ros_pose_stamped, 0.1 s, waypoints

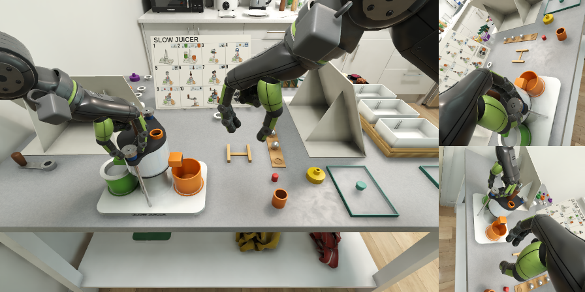R 386 -44 1128, 0 -1 -100, 57 82 -1, 35, tips 15 22 125, 24 72 126, 7 72 125, -10 40 66, -22 39 60. L 431 184 1041, 0 1 -100, -71 70 0, 23, tips 15 -27 124, 24 -65 126, 6 -65 125, -10 -42 58, -22 -41 52. Base. Head 0 41. Camera 107 1 1337, 75 0 -66, 0 -100 0
right_pose: {position: {x: 0.3863, y: -0.0444, z: 1.1284}, orientation: {x: 0.299, y: 0.954, z: -0.003, w: 0.002}}
right_gripper: {position: 0.0346}
right_thumb: {thumb_x: 0.0149, thumb_y: 0.0220, thumb_z: 0.1247}
right_index: {index_x: 0.0237, index_y: 0.0716, index_z: 0.1256}
right_middle: {middle_x: 0.0068, middle_y: 0.0716, middle_z: 0.1250}
right_ring: {ring_x: -0.0100, ring_y: 0.0404, ring_z: 0.0660}
right_little: {little_x: -0.0216, little_y: 0.0391, little_z: 0.0596}
left_pose: {position: {x: 0.4312, y: 0.1838, z: 1.0413}, orientation: {x: -0.385, y: 0.923, z: 0.003, w: 0.002}}
left_gripper: {position: 0.0227}
left_thumb: {thumb_x: 0.0147, thumb_y: -0.0269, thumb_z: 0.1242}
left_index: {index_x: 0.0239, index_y: -0.0646, index_z: 0.1260}
left_middle: {middle_x: 0.0061, middle_y: -0.0647, middle_z: 0.1251}
left_ring: {ring_x: -0.0097, ring_y: -0.0416, ring_z: 0.0579}
left_little: {little_x: -0.0217, little_y: -0.0411, little_z: 0.0525}
base: {forward: 0.0000, left: 0.0000, turn_left: 0.000}
head: {pan: 0.000, tilt: 0.722}

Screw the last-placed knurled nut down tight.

right_pose: {position: {x: 0.3866, y: -0.0443, z: 1.1284}, orientation: {x: 0.299, y: 0.954, z: -0.004, w: 0.002}}
right_gripper: {position: 0.0360}
right_thumb: {thumb_x: 0.0150, thumb_y: 0.0221, thumb_z: 0.1247}
right_index: {index_x: 0.0237, index_y: 0.0720, index_z: 0.1257}
right_middle: {middle_x: 0.0068, middle_y: 0.0712, middle_z: 0.1252}
right_ring: {ring_x: -0.0101, ring_y: 0.0396, ring_z: 0.0654}
right_little: {little_x: -0.0217, little_y: 0.0402, little_z: 0.0582}
left_pose: {position: {x: 0.4308, y: 0.1843, z: 1.0394}, orientation: {x: -0.098, y: 0.995, z: 0.002, w: 0.002}}
left_gripper: {position: 0.0076}
left_thumb: {thumb_x: 0.0151, thumb_y: -0.0329, thumb_z: 0.1226}
left_index: {index_x: 0.0233, index_y: -0.0582, index_z: 0.1242}
left_middle: {middle_x: 0.0061, middle_y: -0.0614, middle_z: 0.1244}
left_ring: {ring_x: -0.0098, ring_y: -0.0410, ring_z: 0.0584}
left_little: {little_x: -0.0211, little_y: -0.0403, little_z: 0.0530}
base: {forward: -0.0001, left: 0.0008, turn_left: 0.000}
head: {pan: -0.017, tilt: 0.735}
